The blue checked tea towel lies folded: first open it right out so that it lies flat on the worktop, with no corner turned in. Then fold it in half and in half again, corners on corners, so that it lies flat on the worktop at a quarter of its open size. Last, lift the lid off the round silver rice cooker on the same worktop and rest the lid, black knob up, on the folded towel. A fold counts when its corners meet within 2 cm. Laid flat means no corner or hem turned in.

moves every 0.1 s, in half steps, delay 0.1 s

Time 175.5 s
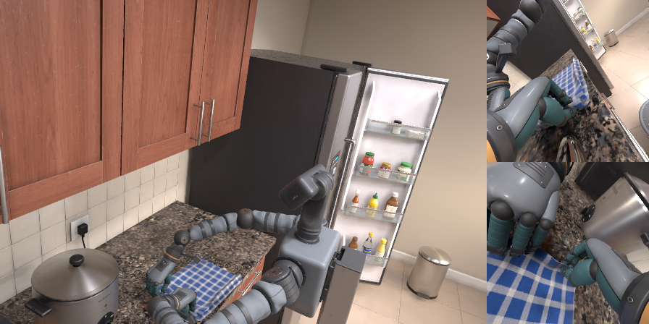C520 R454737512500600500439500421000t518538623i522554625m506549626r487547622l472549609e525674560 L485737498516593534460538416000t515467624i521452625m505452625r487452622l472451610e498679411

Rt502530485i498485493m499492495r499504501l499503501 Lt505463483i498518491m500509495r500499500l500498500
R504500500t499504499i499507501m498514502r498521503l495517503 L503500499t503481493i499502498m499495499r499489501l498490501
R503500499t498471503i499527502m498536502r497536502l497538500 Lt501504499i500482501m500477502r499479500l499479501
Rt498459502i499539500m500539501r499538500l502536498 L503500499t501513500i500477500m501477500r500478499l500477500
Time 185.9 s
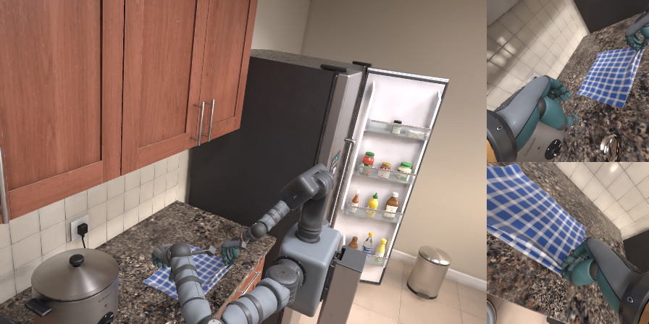C520 R514736572500600500410499543000t515537624i521551625m504551626r487549622l472552610e583663605 L464693493492598519540521411038t515480625i521426625m504427625r487427621l473424609e504662402

Rt500505500m500495500
Rt500507500
Rt501510497i499496499m500497499
Rt503526489i498487495m501492496
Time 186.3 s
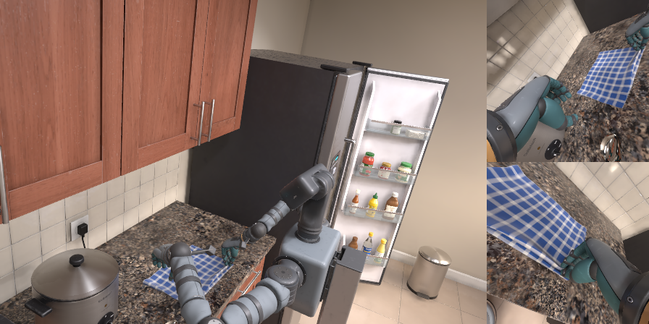C520 R514736572500600500410499543000t515537626i522551625m504549627r487547622l473549610e583663605 L464693493492598519540521411038t515480625i521426625m504427625r487427621l473424609e504662402

Rt505540479i497479490m502488493
Rt506543476i497476488m502487492
Rt506541476
Rm503488493
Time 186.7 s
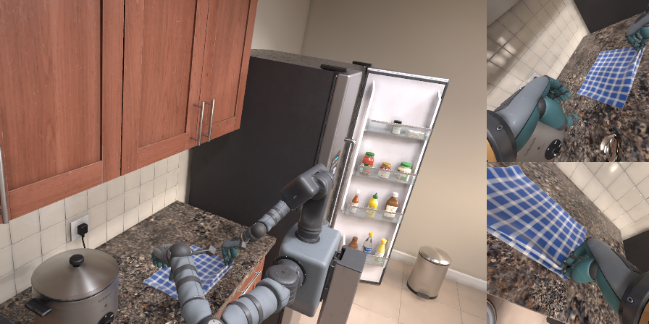C520 R514736572500600500410500543000t514541625i522550626m503548626r487547622l473549610e583663605 L464693493492598519540521411038t515480625i521426625m504427625r487427621l473424609e504662402

Rt506540477
hold
hold
hold
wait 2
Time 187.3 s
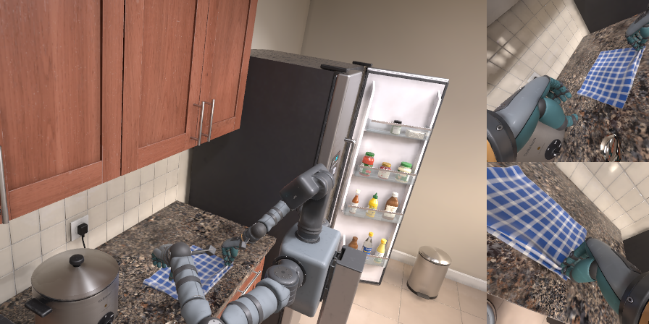C520 R514736572500600500410500543000t515541624i522550626m504548626r487547622l473549610e583663605 L464693493492598519540521411038t515480625i521426625m504427625r487427621l473424609e504662402

hold
R504498500
R504494500499500497500
R505490498498500495500
R506490496
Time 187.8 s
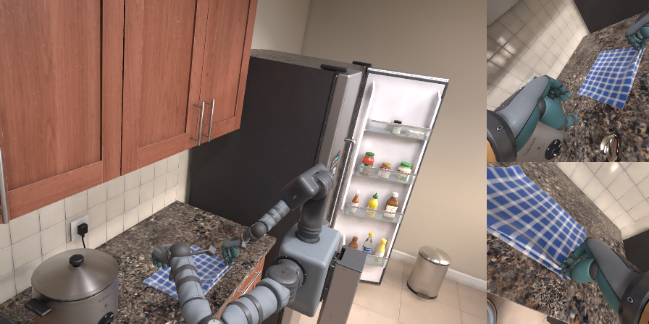C520 R514735572501600500410501543000t515541624i522550626m504548626r487547622l473549610e583662605 L464693493492598519540521411038t515480625i521426625m504427625r487427621l473424609e504662402

R505492498499500497500
R504496500
hold
hold
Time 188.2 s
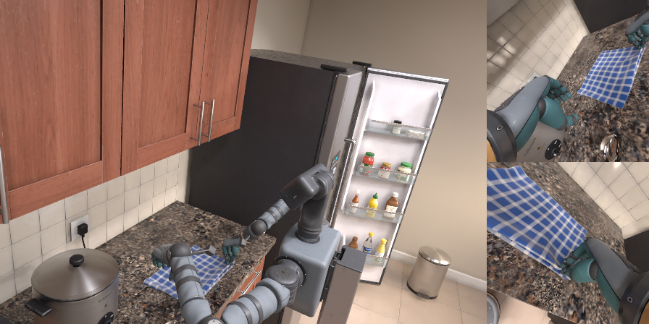C520 R515734571503600499410503543000t515541624i522550626m504548626r487547622l473549610e583661605 L464693493492598519540521411038t515480625i521426625m504427625r487427621l473424609e504662402

R504504500498500495500
R505510498496500490500
R505512498494500489500
R505512498494500489500
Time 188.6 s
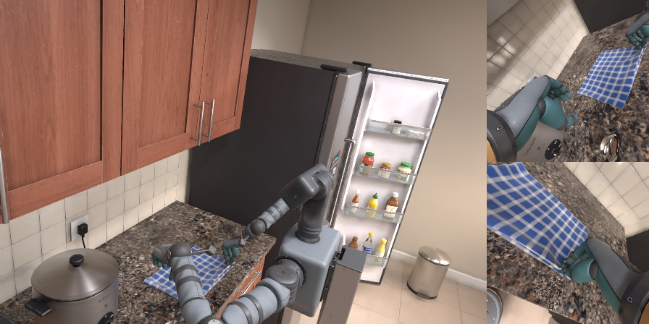C520 R516735571507600497410508543000t515542624i522550626m504548626r487547622l473549610e582661604 L464693493492598519540521411038t515480625i521426625m504427625r487427621l473424609e504662402

hold
hold
hold
hold
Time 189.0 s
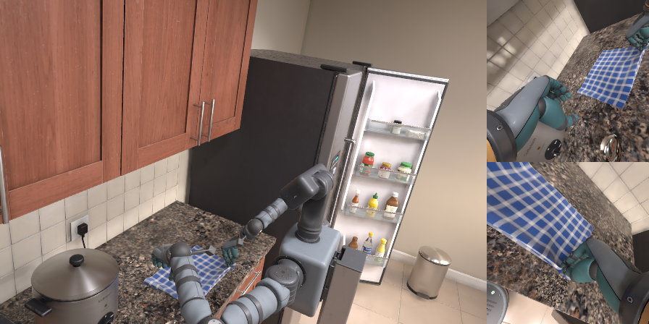C520 R516736571512599494411513543000t515542624i522550626m504549626r487547622l473549610e581661604 L464693493492598519540521411038t515480625i521426625m504427625r487427621l473424609e504662402

R505500498501500498500t506539477
R508500497t504528485i498486493m501494495r500505500l499505500
R508500497498500499500t501504496i499504499m500508498r500510500l499510501
R510502498498500499500t500487500i498514500m500513500r500518500l499518500
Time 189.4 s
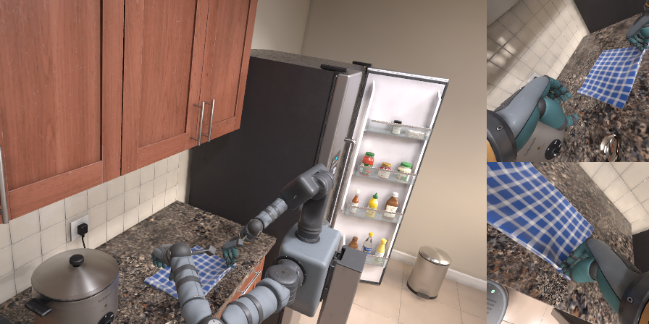C520 R517736571513599494411514543000t516542624i524551626m504550626r487549622l472551610e581661604 L464693493492598519540521411038t515480625i521426625m504427625r487427621l473424609e504662402

R510500496t499482501i498516500m499517500r500513500l500514500
R510498496t500482502i498514499m500514500r501509499l501507499
R508492497t500492501i499506500m500506500r500505500l501505499
R508484497t500499500i499501500m500501500r500504500
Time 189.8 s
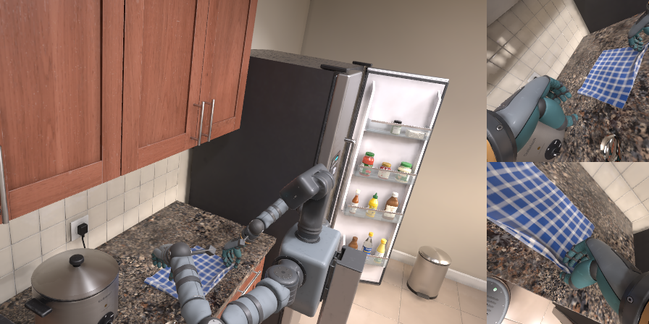C520 R518736570513599494411515543024t515527624i522567625m504566625r487564622l472566610e582661604 L464693493492598519540521411038t515480625i521426625m504427625r487427621l473424609e504662402

R503472499
R497460503502500505500
R492452503503500508500e509480499
R490452504505500509500e506478500
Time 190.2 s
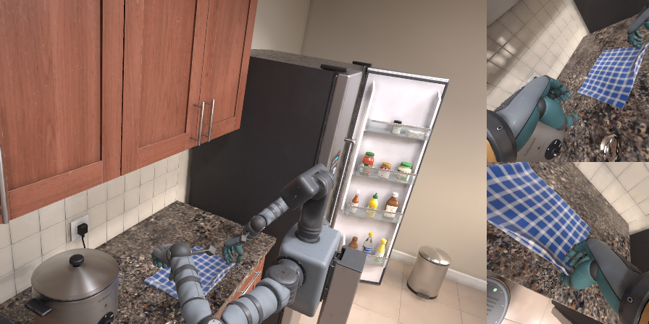C520 R518731570512599494410513543027t515526624i521568625m504568625r487568622l473570609e584659605 L464693493492598519540521411038t515480625i521426625m504427625r487427621l473424609e504662402

R494470504
R500490500
hold
hold
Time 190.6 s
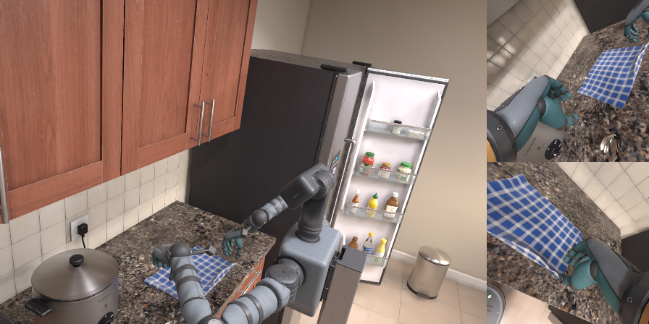C520 R517724571508600497410509543027t515526624i521568625m504568625r487568622l473570609e586656604 L464693493492598519540521411038t515480625i521426625m504427625r487427621l473424609e504662402

hold
hold
hold
hold
R475494533500492504500
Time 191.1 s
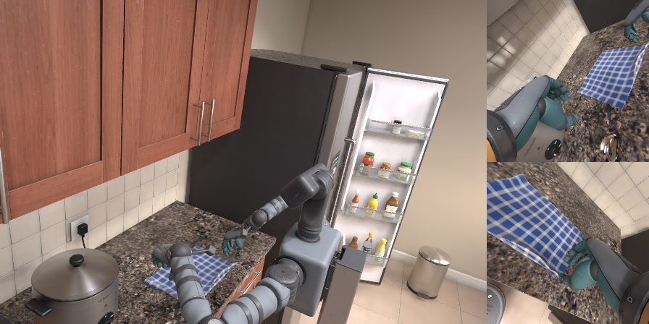C520 R517724571508600497410509543027t515526624i521568625m504568625r487568622l473570609e585656604 L464693493492598519540521411038t515480625i521426625m504427625r487427621l473424609e504662402

R447490569503484508500
R437490584502482510500
R438492582502482510500
R439496574503484508500e475496498
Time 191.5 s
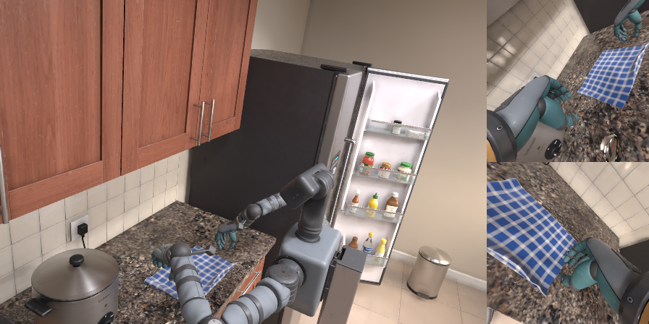C520 R507723583504600498406504534026t515526624i521568625m504568625r487568622l473570609e587657604 L464693493491598519540521411038t515480625i521426625m504427625r487427621l473424609e504662402

R440502566504484506500e460492496
R441510558502486505500e452496495
R442518550501486503500
R442522545502486501500
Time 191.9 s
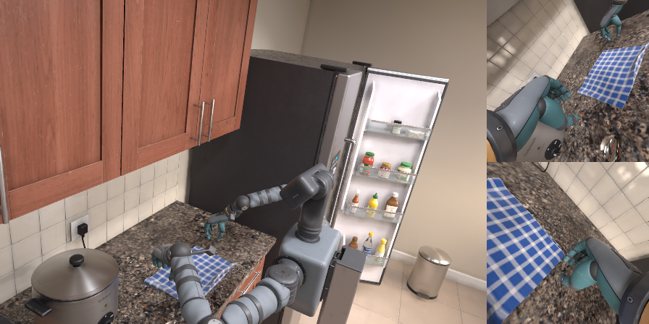C520 R493723598500600500403500523026t515526624i521568625m504568625r487568622l473570609e581656604 L464693493491598519540521411038t515480625i521426625m504427625r487427621l473424609e504662402

R442522545502488501500
R443520548500488500500
R447520543500488500500
R470512526501492503500
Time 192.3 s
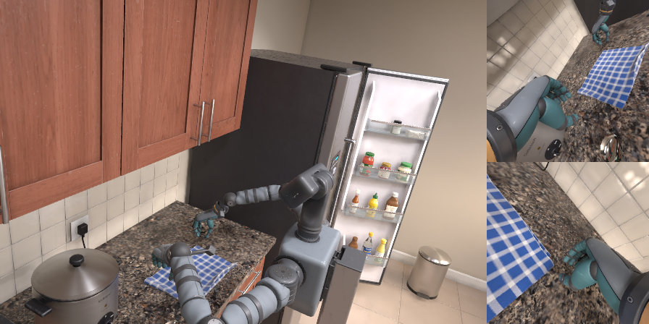C520 R478729610501600500401501512026t515526624i521568625m504568625r487568622l473570609e564662600 L464693493491598519540521411038t515480625i521426625m504427625r487427621l473424609e505662402

R492504508
hold
hold
hold
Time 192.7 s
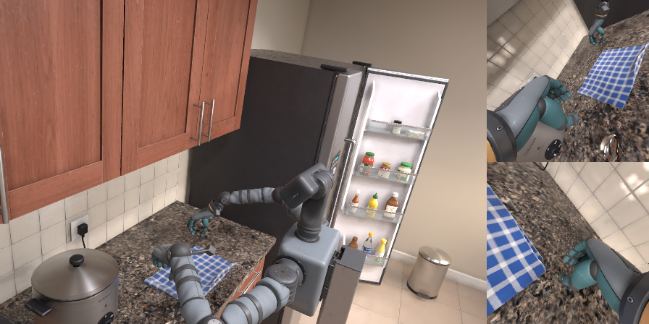C520 R476730612499600500400499510026t515526624i521568625m504568625r487568622l473570609e563663600 L464693493491598519540521411038t515480625i521426625m504427625r487427621l473424609e505662402

hold
L491516527494512498500t500502500i500499500m500498500r500498500l500498500
L482532553488524497500
L479540565484530498500
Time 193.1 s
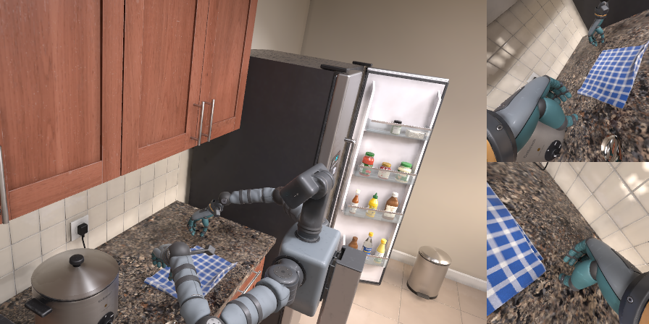C520 R476730612499600500400499510026t515526624i521568625m504568625r487568622l473570609e563663600 L463694495493598518537519409038t515480625i521426625m504427626r487426621l473424609e502662404

L480538563484530498500
L481538561484528496500
L482538560486528496500
L483538556487528499500
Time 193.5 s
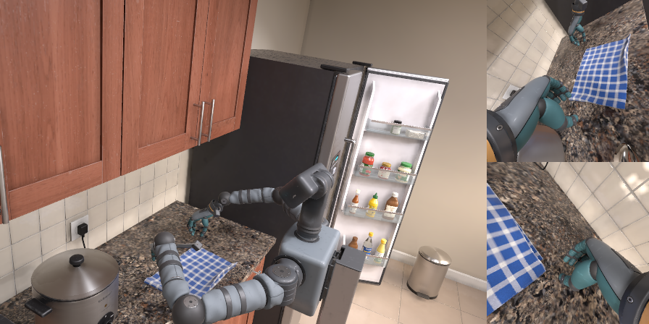C520 R475730612499600500400499510026t515526624i521568625m504568625r487568622l473570609e563663600 L458703509499600506516506402041t515481625i521425625m504425626r487425621l473423609e489664422

L484540554487526501500
R503498497 L484540550488524502500e478508584
L485542546490522502500e483506582
Re490502498 L485540546490522502500
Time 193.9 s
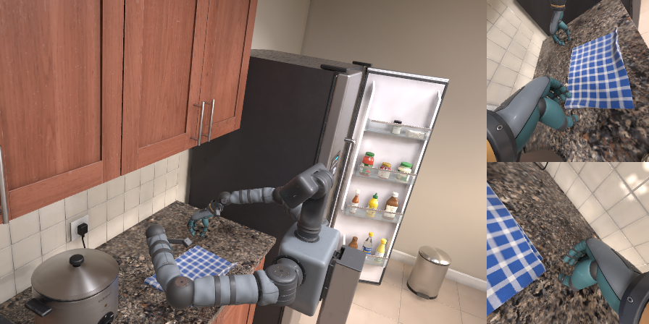C520 R475730613499600500400499510026t515526624i521568625m504568625r487568622l473570609e563663600 L454712521500600496496496400041t515482625i521425625m504425626r487425621l473423609e482666440

L483540545490522502500
L484542543492522503500
L488542538492522503500
L494522524495514502500
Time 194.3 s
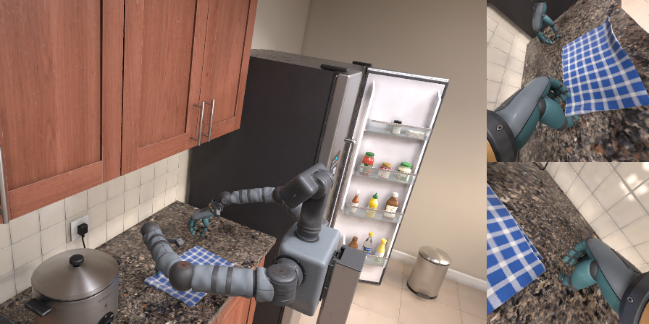C520 R476730613499600500400499510026t515526624i521568625m504568625r487568622l473570609e563662600 L450723532497599488477488403041t515482625i521425625m504425626r487425621l473423609e482669464

hold
L500498494
hold
L502502496498500499500
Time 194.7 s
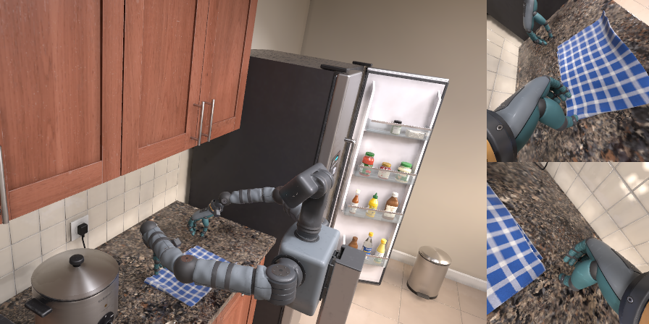C520 R476730612499600500400499510026t515526624i521568625m504568625r487568622l473570609e563662600 L449725534496599487473486405041t515482625i521425625m504425626r487425621l473422609e482669467

L496520494490502502500
L490536492480504507500
L491538490480504507500
L496532490485504505500
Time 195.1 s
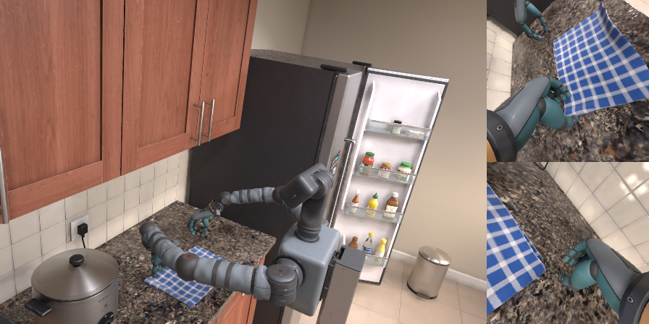C520 R476730613499600500400499510026t515526624i521568625m504568625r487568622l473570609e563662600 L447730533493597477472476407041t515482625i521425625m504425626r487425621l473422609e485671475

L499528487492502503500
L501522487
L501514487
L501508487
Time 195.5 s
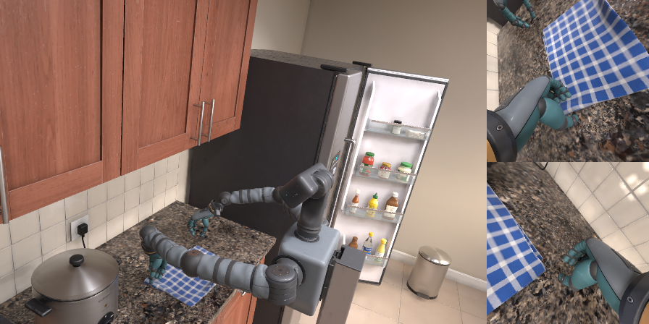C520 R476730613499600500400499510026t515526624i521568625m504568625r487568622l473570609e563662600 L445736532491596472471471409041t515482625i521425625m504425626r487425621l473422609e486673478

L499504482
L498500480
L500498480
L500498480
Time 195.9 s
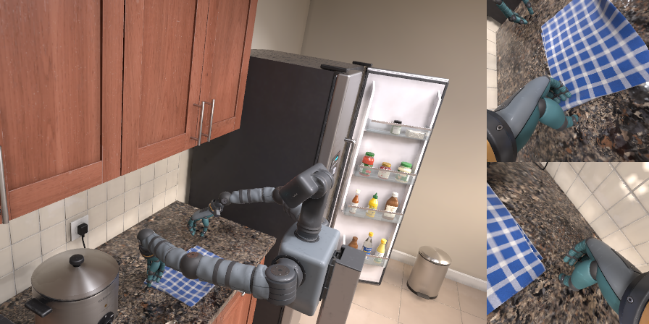C520 R476730613499600500400499510026t515526624i521568625m504568625r487568622l473570609e563662600 L444737529491596472471471409041t515482625i521425625m504425626r487425621l473422609e485673477

L498498480
L500498480
hold
L503498493
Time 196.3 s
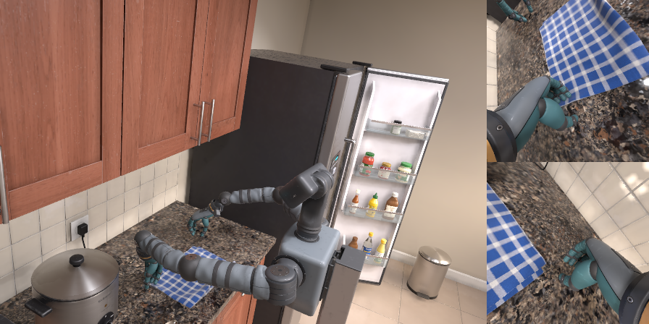C520 R476730613499600500400499510026t515526624i521568625m504568625r487568622l473570609e563662600 L443737526491596472471471409041t515482625i521425625m504425626r487425621l473422609e484673474

hold
hold
hold
hold
L508498492
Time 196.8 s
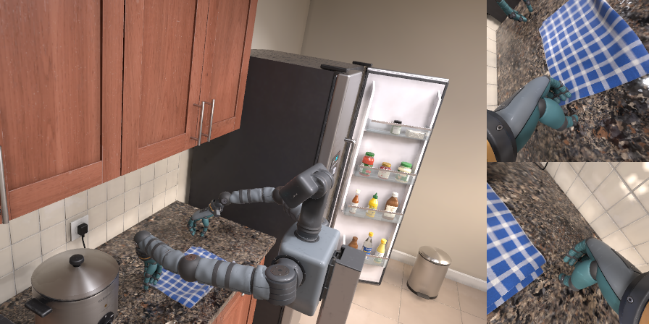C520 R476730613499600500400499510026t515526624i521568625m504568625r487568622l473570609e563662600 L443737526491596472471471409041t515482625i521425625m504425626r487425621l473422609e485673474

L506498490
L506498490
hold
hold
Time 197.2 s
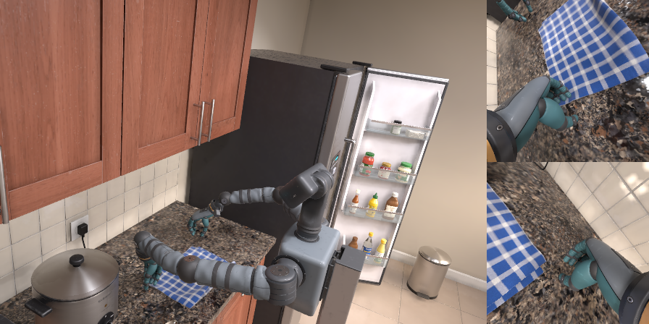C520 R476730613499600500400499510026t515526624i521568625m504568625r487568622l473570609e563662600 L443737525491596472471471409041t515482625i521425625m504425626r487425621l473422609e484673472

hold
R502502484501500509500t500496500i500504500m500504500r500504500l500504500
R503506471503500519500t500492500i500507500m500508500r500508500l500508500
R503508467502500520500m500507500
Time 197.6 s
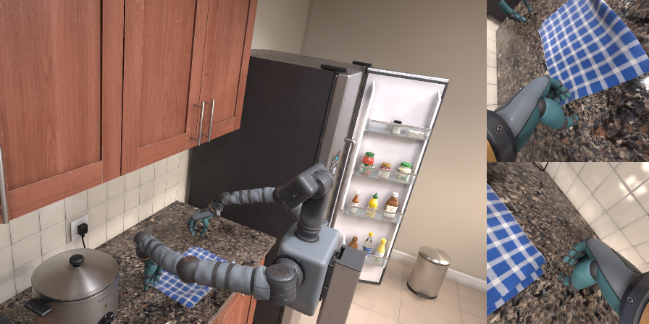C520 R475731611495600501401495510030t515525624i521570625m504570625r487570622l473572609e566662601 L443737525491596472471471409041t515482625i521425625m504425626r487425621l473422609e484673472

R504508465502500520500
R504508465502500520500
R502508464500500520500
R502506475499500513500
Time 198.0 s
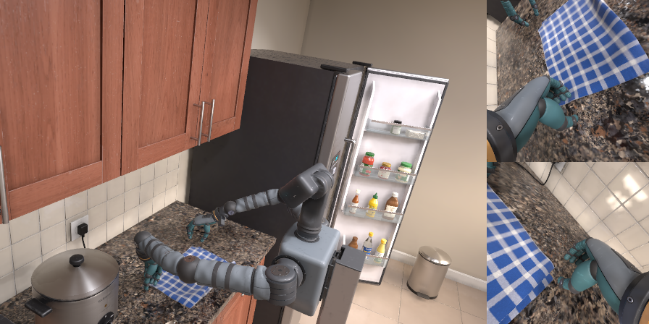C520 R475733604479598502403479509041t515519624i521575625m504575625r487576622l473578609e571664602 L443737525491596472471471409041t515482625i521425625m504425626r487425621l473422609e484673472

R502502490500500504500
hold
R502498496
hold
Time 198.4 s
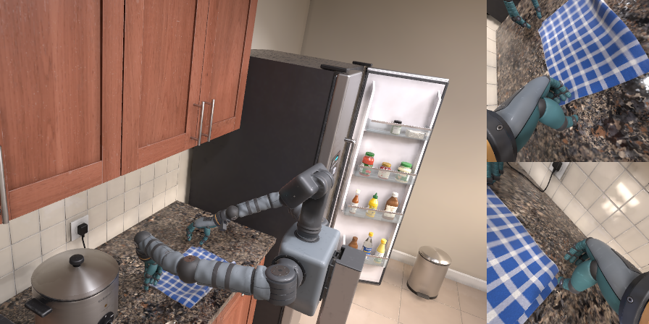C520 R475733603476597502403475509042t515519624i521575625m504575625r487576622l473578609e571665603 L443737525491596472471471409041t515482625i521425625m504425626r487425621l473422609e484673472

hold
R503498493
R503496493
hold
hold
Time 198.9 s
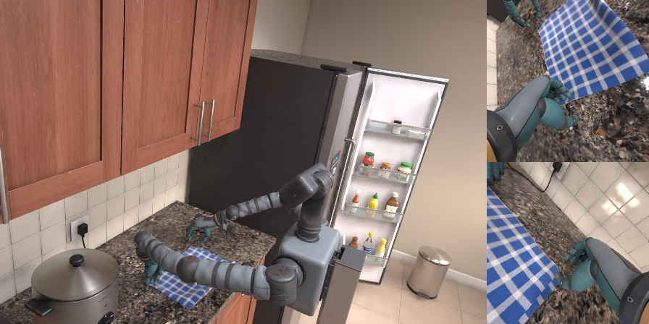C520 R475733602476597502403475509042t515519624i521575625m504575625r487576622l473578609e572665603 L443737525491596472471471409041t515482625i521425625m504425626r487425621l473422609e484673472

hold
R502506494
R502514494
R502516496
R502516496
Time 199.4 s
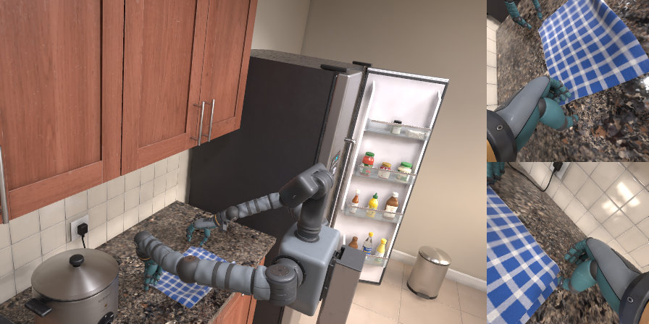C520 R475735602476597502403476509042t515519624i521575625m504575625r487576622l473578609e571667602 L443737525491596472471471409041t515482625i521425625m504425626r487425621l473422609e484673472

R502516494
R502514494
R502508496
hold
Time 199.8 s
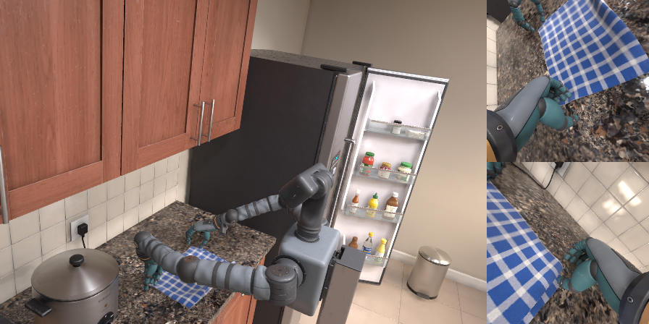C520 R475738602475597502404475509041t515519624i521575625m504575625r487576622l473578609e571668602 L443737525491596472471471409041t515482625i521425625m504425626r487425621l473422609e484673472

hold
R498504495 L502500494
R494504493e483496495 L501498492
R492504492 L500498489
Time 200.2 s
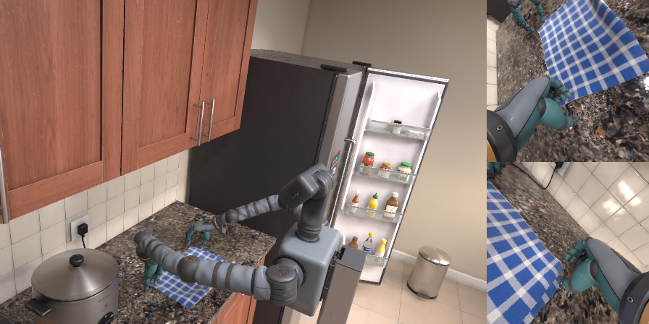C520 R474738602476597502403476509041t514519624i521575625m504575625r487576622l473578609e569668602 L443737525491596472471471409041t515482625i521425625m504425626r487425621l473422609e484673472

R492504492 L500498489
R492504492 L501498492
R492504494t502500501 L501500492
R492504494 L502500490
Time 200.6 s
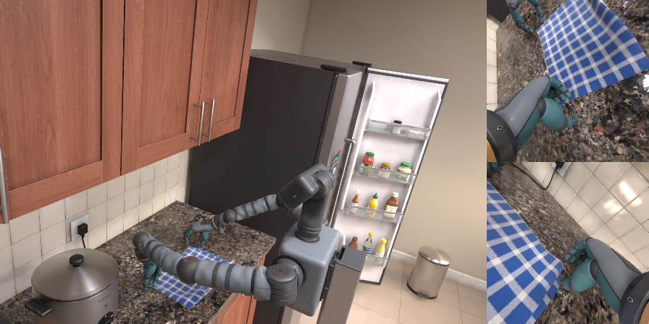C520 R472738601476597502403476509041t514519624i521575625m504575625r487576622l473578609e568667601 L442736523491596472471471409041t515482625i521425625m504425626r487425621l473422609e484673472

R492504492 L502500490
R492504492 L501498492
R492504492 L501498492
R496504494
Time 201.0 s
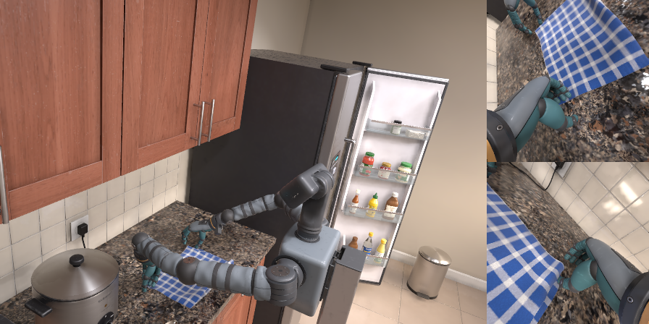C520 R470737600476597502403476509041t515519625i521575625m504575625r487576622l473578609e565667601 L442737522491596472471471409041t515482625i521425625m504425626r487425621l473422609e484674471

Rt502500500
hold
Rt501500499
Rt501499499
hold
Rt501499500
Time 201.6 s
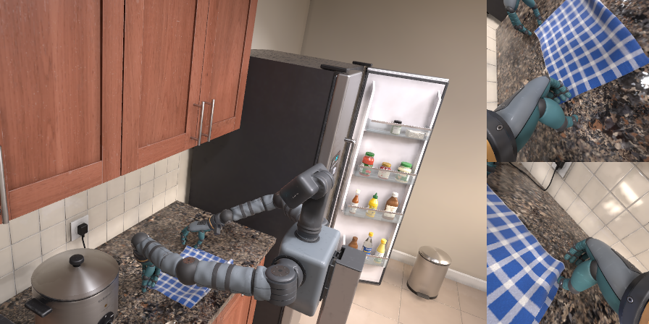C520 R469738600476597502403476509041t515519624i521575625m504575625r487576622l473578609e564668600 L442737522491596472471471409041t515482625i521425625m504425626r487425621l473422609e484673470

L503500497
hold
hold
Rt501500501
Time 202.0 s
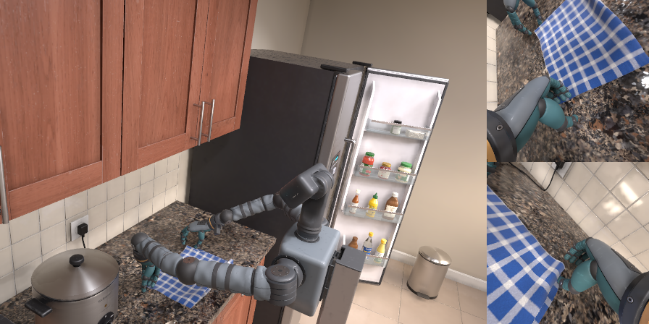C520 R469738600476597502403476509042t515518624i521575625m504575625r487576622l473578609e565668600 L441737522491596472471471409041t515482625i521425625m504425626r487425621l473422609e484674471

hold
R503498497 L504492495
R503488497 L504482495
R503480497 L504474495
R503474497t499500500 L505472493
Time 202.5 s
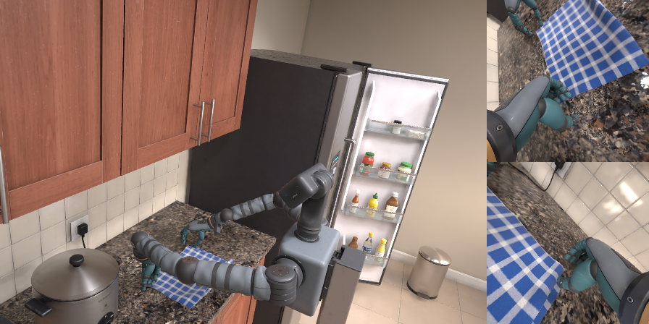C520 R469736600476597502403476509042t516518625i521575625m504575625r487576622l473578609e565667600 L441734522491596472471471409041t515482625i521425625m504425626r487425621l473422609e483673470

R500476500 L509472495503496499500
R493480506 L514470497507492499500
R485484509 L522470500514486497500
R481484514 L528470501519482497500
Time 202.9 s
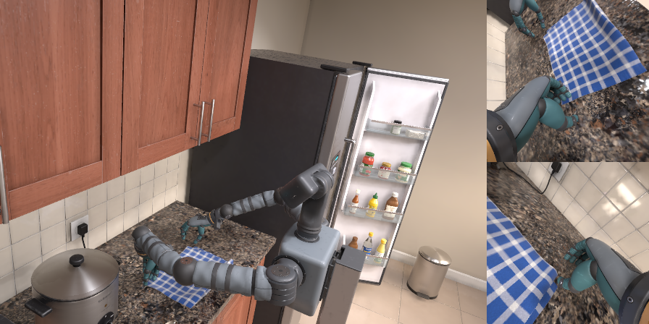C520 R467731602476597502403476509042t515518625i521575625m504575625r487576622l473578609e563662600 L444727523494597477476476406041t515482625i521425625m504425626r487425621l473422609e481670462

R486486512e482502492 L532472500519480495500e495494444
L533470503521480496500
R503500497 L527476503517484496500
L515488500
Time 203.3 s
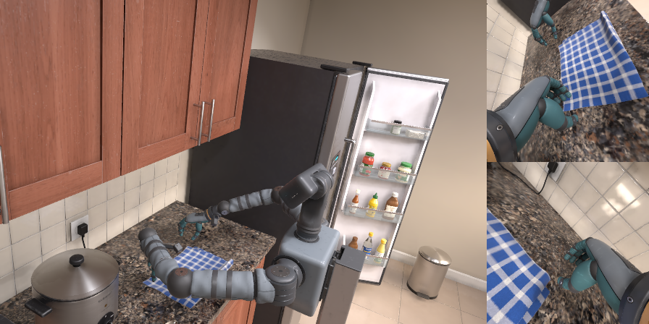C520 R465730605476597502403476509042t515518625i521575625m504575625r487576622l473578609e562662599 L449722524498599490488490401041t515482625i521425625m504425626r487425621l473422609e481669451

hold
L501500498500500500500
hold
hold
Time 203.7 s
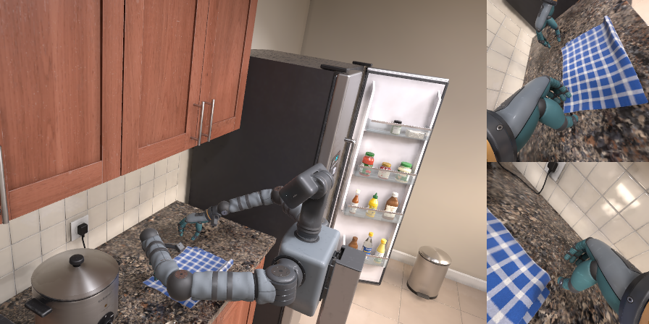C520 R465730605476597502403476509042t515518625i521575625m504575625r487576622l473578609e562662599 L450721524499600491490491401041t515482625i521425625m504425626r487425621l473422609e481669449

hold
R505498493
R505500493
hold
hold
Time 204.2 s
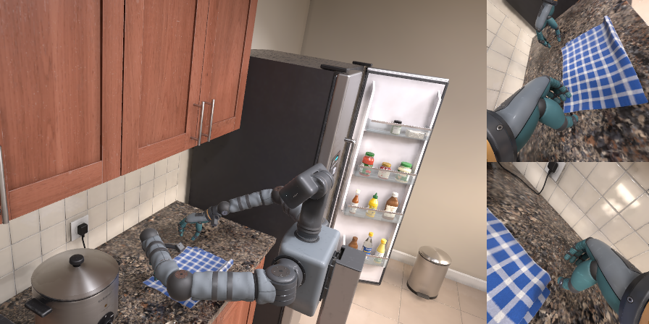C520 R465730604476597502403475509042t515518625i521575625m504575625r487576622l473578609e562662599 L450721524499600491490491401041t515482625i521425625m504425626r487425621l473422609e481669449

R504498495
R510496491501502498500
R535484473499506491500
R559470457498510484500
